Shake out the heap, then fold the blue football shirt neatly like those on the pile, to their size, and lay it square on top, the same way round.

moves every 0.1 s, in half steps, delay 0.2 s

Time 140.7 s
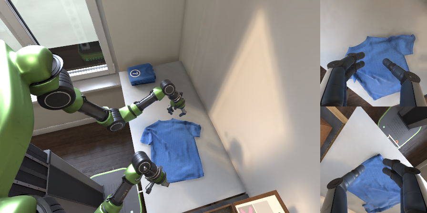C556 R497742295500600500409501542040t500471646i512529647m488527647e432717238 L526743397500600500591500458040t500529646i512472647m488472647e437710364

R490498527 B500488500
R492498525 B500489500
R492498523 B500490500
R492500521 B500491500
R492500521 B500492500
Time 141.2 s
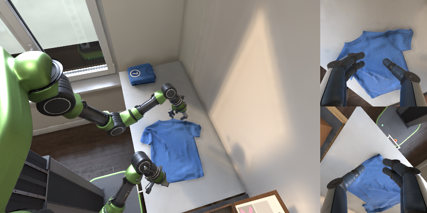C556 R497742295500600500409501542040t500471646i512529647m488527647e436717235 L528743390500600500591500458040t500529646i512472647m488472647e439710358

R494500520 B500492500
R494498518 B500493500
R495498514 B500494500
R495498512 B500495500
R495500510 B500496500
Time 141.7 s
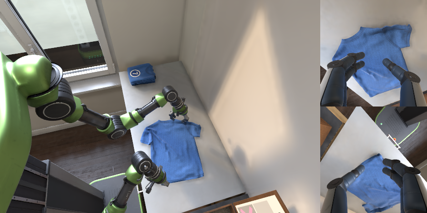C556 R497742295500600500409500542040t500471646i512529647m488527647e439717234 L529743386500600500591500458040t500529646i512472647m488472647e440710354

R495500508 B500497500
B500498500
R498498502
hold
R498498500
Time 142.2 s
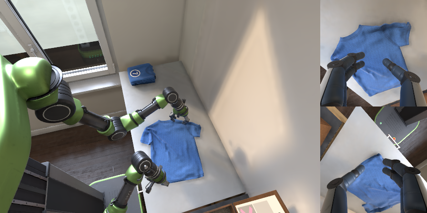C556 R497743296500600500409500542040t500471646i512529647m488527647e440717234 L530743385500600500591500458040t500529646i512472647m488472647e440710353

hold
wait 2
R498504498 L498504498
R498516498e500518502 L498516498e502518500
R498536498e500536502 L498534498e502536500
R498552498e500550500 L498552498e502550500
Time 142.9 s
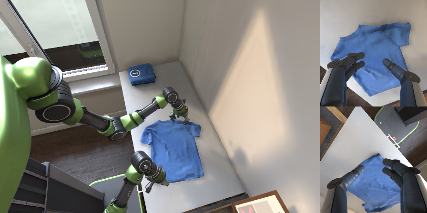C556 R497743296500600500409500542040t500471646i512529647m488527647e440718234 L530743385500600500591500458040t500529646i512472647m488472647e440711353

R500562498e498552498 L498562500e500552500
R500558498e500552500 L498558498e500552500
R498554498e500552500 L498552498e500552500
R498550500e500552502 L498548498e502552500
R498546500e502552502 L498546498e502550502
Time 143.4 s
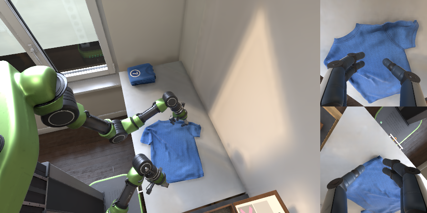C556 R497755296500600500409500542040t500471646i512529647m488527647e439729233 L530755385500600500591500458040t500529646i512472647m488472647e440722353

R498534500e503548506 L498534500e504546502
R498518498
L500504500
hold
hold
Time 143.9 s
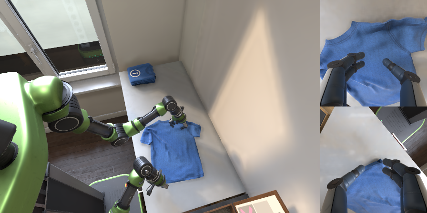C556 R497762296500600500409500542040t500471646i512529647m488527647e440737234 L530763385500600500591500458040t500529646i512472647m488472647e440730353

R528504506500494500500 L514502497500496500500
R559506515500488500500i500499500 L532504497500492500500t500499500i500501500
R582508521500482500500 L546506498500490500500
R586508524500480500500 L550508498500490500500
R586508524500480500500 L550508498500490500500
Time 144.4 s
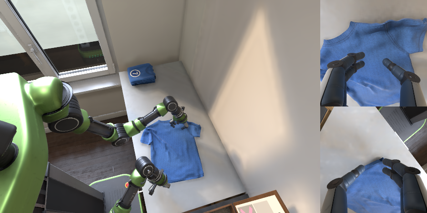C556 R503763297500600500408500538040t500471646i512528647m488527647e443737238 L533763385500600500592500461040t500529646i512472647m488472647e443729354

R586506524500480498500t500501500i500499500 L549506496500490498500m500501500
R586506522502480498500 L548504498502488498500
R586506522502482498500 L548506498502488498500
R586508522502482498500 L548506498500490500500
R586508524500482498500m500499500 L549506496500490500500t500499500
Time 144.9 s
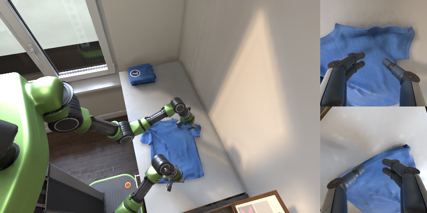C556 R522765303500600499403500524039t500472646i512527647m488527647e452734246 L544765385500600500595500468039t500529646i512473647m488473647e451725355

R586508524500480498500 L550504498500490498500
R586506524500480498500 L549506496500488498500
R586506522502480498500 L548506498500488498500
R584506521502482498500t500501500i500499500 L549506496500490500500i500501500m500501500
R586506522502482500500 L548506498502490500500
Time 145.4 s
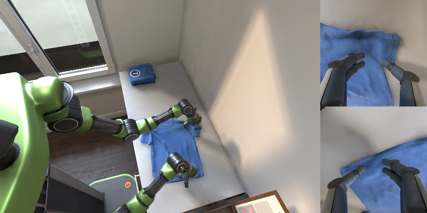C556 R540767308500600499401500511038t500472646i512527647m488527647e461731252 L554767385500600500597500475038t500528646i512473647m488473647e457721356

R586506524500482500500 L548504498502490500500
R586506524500480498500 L548504498502488498500
R580506521502482498500 L547504496500490498500
R555502513502488498500 L530502497
R528500506 L514500497
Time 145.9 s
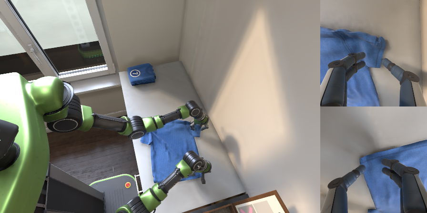C556 R561769314499600499400499495037t500473646i512526647m488527647e477722260 L566769384499600500599501484037t500528646i512473647m488474647e468713357

hold
hold
L496498498500498500500
hold
hold
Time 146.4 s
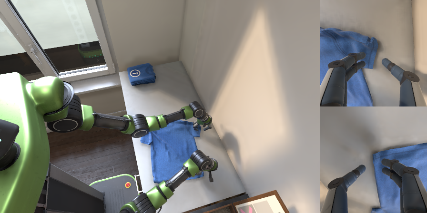C556 R566769315500600500400500491037t500473646i512526647m488527647e480721262 L569769384500600500599500486037t500528646i512473647m488474647e470711358

hold
R498508498500498500500 L500506500
R496516498 L502514500
R498522498 L504522500
R498524500 L504524500
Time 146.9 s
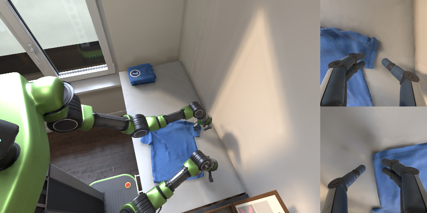C556 R566770315500600500400500491037t500473646i512526647m488527647e480721261 L569770384500600500599500487037t500528646i512473647m488474647e470711358

R498524500 L504524498
R498524500 L502522498
L502514498
hold
R498500498
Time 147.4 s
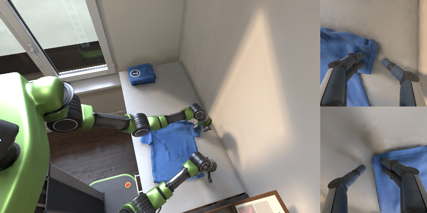C556 R566775315500600500400500491037t500473646i512526647m488527647e479721261 L571775384500600500599500487037t500528646i512473647m488474647e472709358

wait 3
R498502498 L498502500
Rm500500499
L496504498
R500504498m500500499 Li500501499
L498504498
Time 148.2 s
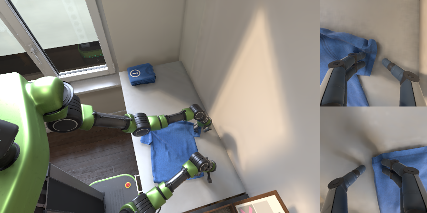C556 R566776315500600500400500491036t500473646i512526647m488526647e479721261 L571776385500600500599500487037t500528646i512473647m488474647e472708358

L498504498
Rm500500501 L498504498m500499500
hold
hold
Li500499501
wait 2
R496504498500500500500t500503500i500499500m500498500 Lt500497499i500501500m500501500
R496504498500500504500t500507498i500496499m500495499 L496504498502502502500t500493498i500504499m500504499
R496504498499500506500t500502500i500499500m500498500 L496504498502502504500t500498499i500501500m500500501
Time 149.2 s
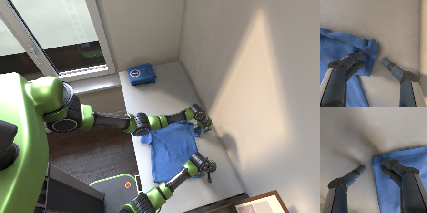C556 R566776315500600500400500491036t500473646i512526647m488526647e480721261 L571776385500600500599500487037t500528646i512474646m488474646e473708358

R496502498499500508500t500507498i500494499m500494499 L496502498501500506500t500493498i500505499m500505499
R496502500499500508500t500502501i500498501m500497501 Lt500499501i500502501m500502501
R494502499499500508500i500497501m500497501 L496502498499500506500t500498501i500503501m500504501
R494500499499500508500t500504499i500498500m500496499 L496502498499500506500t500498501i500503501m500503501
R494502499499500510500t500513495i500490497m500489496 L496502498501500506500i500504500m500504500
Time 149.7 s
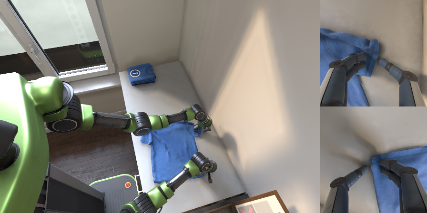C556 R566776315495600499401495491025t500480645i512522646m488522647e481719262 L571777385496600501599504487026t500521644i512477646m488477646e474706359

R494502497499500510500t500516494i500488496m500488496 L496504498501500506500t500496501i500505500m500505500
R494500497499500508500t500518492i500485495m500485495 L494504499t500498499i500502499m500503499
Ri500488496m500489496 L492504499500500504500t500492497i500506498m500507498
R494500499t500508497m500491497 L490504499500500504500t500484493i500513495m500513495
R494502499t500508498i500492498 Lt500480491i500516494m500516494
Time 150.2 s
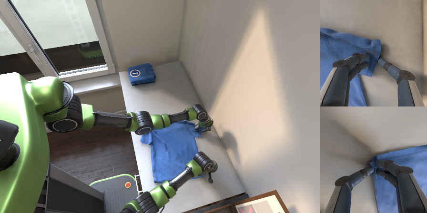C556 R565777315488599499401488491000t500496639i512509643m488508643e483718263 L571776385493600501599507486019t500518645i512482646m488482646e476704359

R492504499m500492497 L494500497
R494506497t500509497i500491497m500490497 L494500497t500491497i500508498m500508498
R492508497i500490496 L494502497i500508498m500507498
R492508497t500510495m500489496 Lt500493498m500508498
R492506497i500490496 L496506500t500492497i500509497m500509497
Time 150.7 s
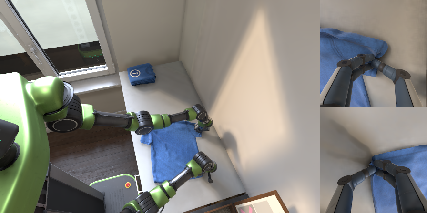C556 R564777315488599499401488491000t500497640i512508644m488508644e483718263 L570777385491600501599509486000t500503638i512494642m488494642e476704359

R492506497m500489496 L496506500t500491496
Li500509496m500509496
L496504500t500490495i500510496
Rt500511495i500490496
R496506498
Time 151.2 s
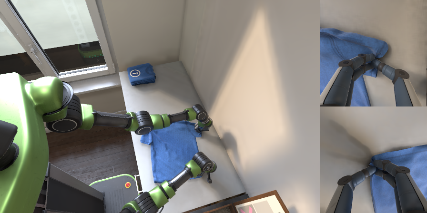C556 R563777315488599499401488491000t500497641i512508644m488507644e482719263 L570777385492600501599508486000t500502640i512495643m488495644e476704359

R496504498 L496504498m500510496
Ri500489495m500489495
hold
Rm500488495
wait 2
R494500497 L496492500
R494494497 L496482500
R494488497 L498472500t500489495
R494484497t500512494 L498464498
R494480497i500489495 L498462498i500509496
R494480497 L498464498t500490495i500510496m500510496
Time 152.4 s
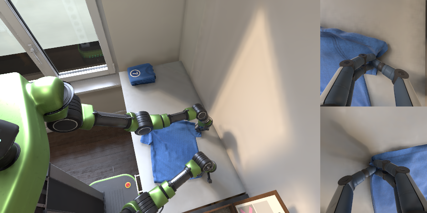C556 R563776315488599499401488491000t500497641i512508644m488507645e482719262 L570775385491600501599509487000t500502640i512496643m488496644e475705359

L500474498
Lt500507505i500497503m500497503
Lt500505506i500499503m500500503
Lt500503504i500500502
Lt500499500i500503499m500503499
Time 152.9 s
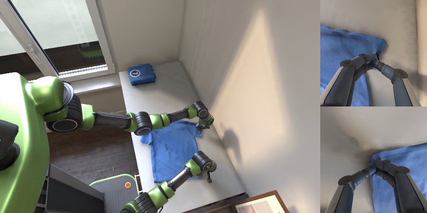C556 R562774315488599499401488491000t500497641i512508644m488507645e481719262 L570769385491600501599509486000t500503643i512495645m488495646e475706359

Lt500500498i500501498m500501498
L500496500500502500500t500501499i500500499m500500499
L502498502500504500500t500508501i500492500m500492500
L502498504500506502500t500505502i500496501m500496501
L502498504500506502500t500510501i500491501m500490501
L502496502502506502500t500503500i500498500m500497500
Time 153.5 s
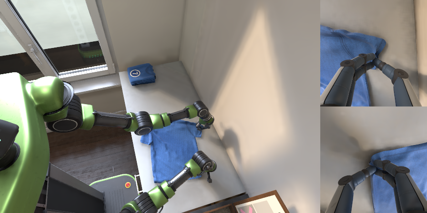C556 R562773315488599499401488491000t500497641i512508644m488507645e481719262 L570769385491600501598509485000t500509645i512492646m488492646e476704359

L502496502t500508500i500492500m500492500
L502496502500504500500t500502500i500498500m500498500
L502498502500506500500t500507500i500492500m500492500
L502498502500506502500t500502500i500498500m500498500
L502498502t500507500i500492500m500492500
